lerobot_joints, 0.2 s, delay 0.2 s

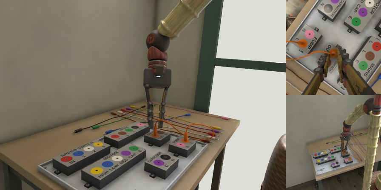R joints -16 16 27 94 20 54 47, 506 212 78, -23 21 -95, 70 72 0, 18. Torso joints 140. Camera 107 737 316, 65 -73 -22, -74 -67 6
{"j1.pos": -15.7, "j2.pos": 16.1, "j3.pos": 27.3, "j4.pos": 94.0, "j5.pos": 19.5, "j6.pos": 53.7, "j7.pos": 46.6, "grip.pos": 14, "t1.pos": 139.5}

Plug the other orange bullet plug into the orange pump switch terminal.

{"j1.pos": -15.8, "j2.pos": 16.1, "j3.pos": 27.3, "j4.pos": 94.0, "j5.pos": 19.5, "j6.pos": 53.7, "j7.pos": 46.7, "grip.pos": 0, "t1.pos": 139.5}
